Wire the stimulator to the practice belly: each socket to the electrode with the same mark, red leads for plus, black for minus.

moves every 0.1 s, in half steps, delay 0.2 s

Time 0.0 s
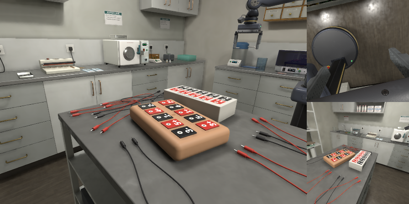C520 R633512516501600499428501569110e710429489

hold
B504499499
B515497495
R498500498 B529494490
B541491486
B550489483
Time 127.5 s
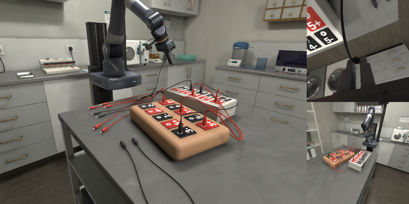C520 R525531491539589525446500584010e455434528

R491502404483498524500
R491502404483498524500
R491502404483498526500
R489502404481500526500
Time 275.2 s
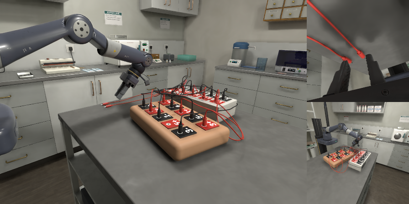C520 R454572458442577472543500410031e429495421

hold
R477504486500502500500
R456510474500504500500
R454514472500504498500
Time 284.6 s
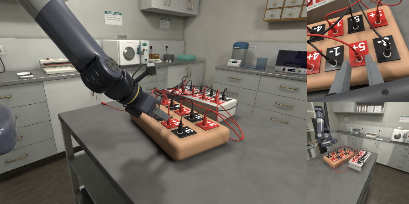C520 R504555372564564543556500417027e420447354

R460460543501514532500
R457474558501518534500
R452486566503518536500
R450494570503518536500
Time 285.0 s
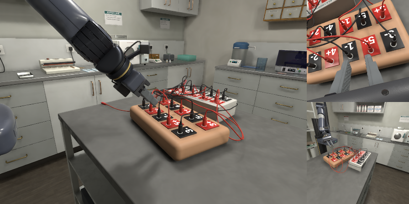C520 R496546380553576538547511412027e408438360

R450498568503518536500
R450498568503518536500
R448496568503518536500
R448496568501518536500
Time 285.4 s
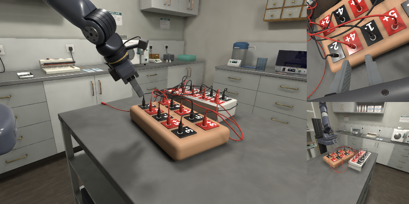C520 R485545395536587533530523407027e402435367

R450496568501518536500
R450498568503516536500
R452498570505516537500
R452496570503518534500
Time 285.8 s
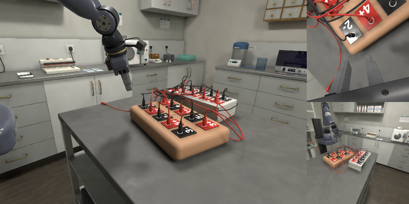C520 R474544410515594530511529405027e401435373

R452496570503518534500
R450496568503516536500
R452496568503516536500
R452498570503518534500
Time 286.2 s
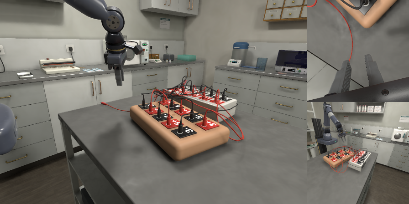C520 R463543426494595531490530405027e403438380

R454500568503518534500
R454504568503516534500
R454514564503516534500
R456528560505516537500
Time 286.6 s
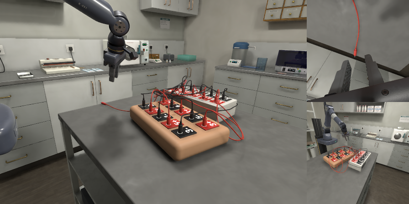C520 R453544441474590534470526408027e407442387

R465544551505516537500
R477560538503518534500
R486572523503518534500
R495578510503516534500
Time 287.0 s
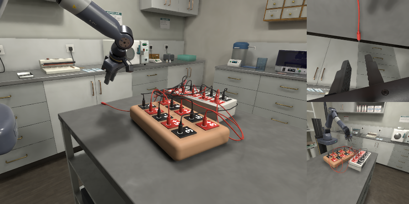C520 R445553453455580540453517414027e416451395

R502572500503516534500
R502558498503518534500
R502538498501514528500
R500516498501506514500
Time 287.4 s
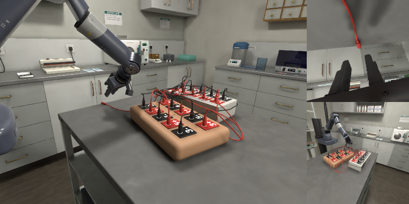C520 R445569454442565548439504421027e430467398

hold
hold
hold
hold
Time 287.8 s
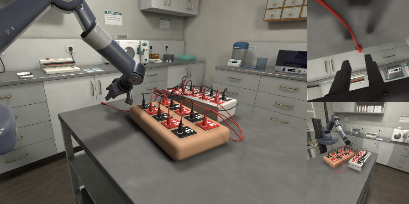C520 R445571454439561550437500423027e432470398

hold
R500500498
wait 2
R498498498
hold
R496498500
R479504512
R457508526500498500500
R453514530500496500500
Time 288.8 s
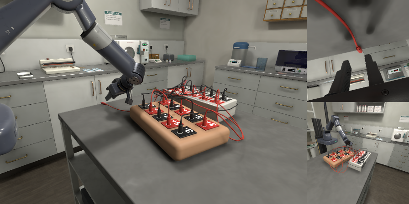C520 R444572455439562550437500423027e431470399

R462520525500496500500
R474526516
R485530509
R492524503
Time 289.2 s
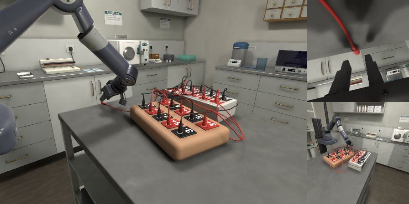C520 R436576461438562548438500421027e429472404

R498516500
R500508498
hold
R498500498500500498472
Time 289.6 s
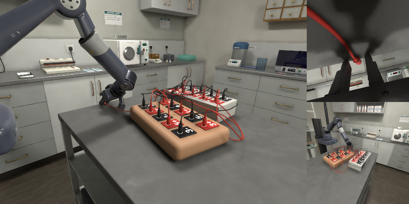C520 R435580461438561548438500421027e430474406

hold
hold
hold
hold
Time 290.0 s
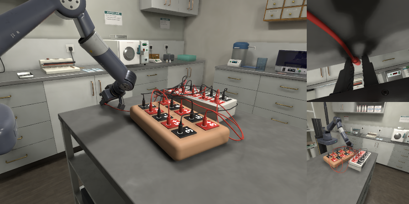C520 R434580461438562548439500421011e430474406

R500500500
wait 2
R502478502
R504452504500500498500
R505426507497496488500
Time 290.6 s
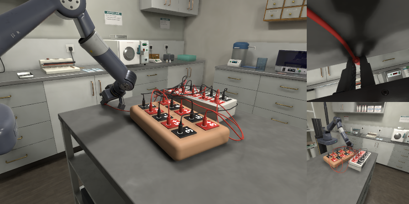C520 R435580461438562548438500421010e430473406

R505410510492492475500
R505402510489490471500
R505402510489490471500
R511404511489490471500
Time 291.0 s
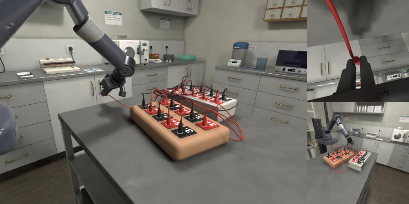C520 R436563464445571543442504419010e419458403

R519406510489490469500
R535412509489490469500
R552422507489490471500
R570442504489490471500
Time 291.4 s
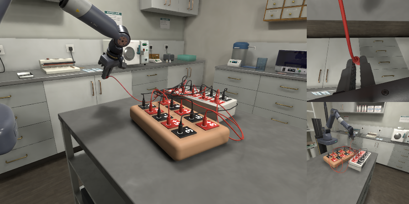C520 R440543466460585533450509414010e408447400

R584462501491490469500
R590480500491490469500
R595490498489492469500
R597498497489492469500
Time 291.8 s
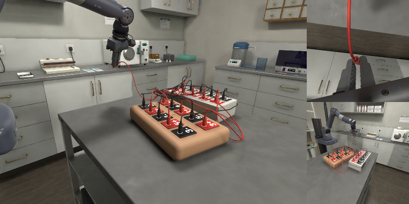C520 R456532467478595523460513409010e409449401

R597502497489490469500
R597502497489490469500
R597502497491490469500
R599502497491490469500
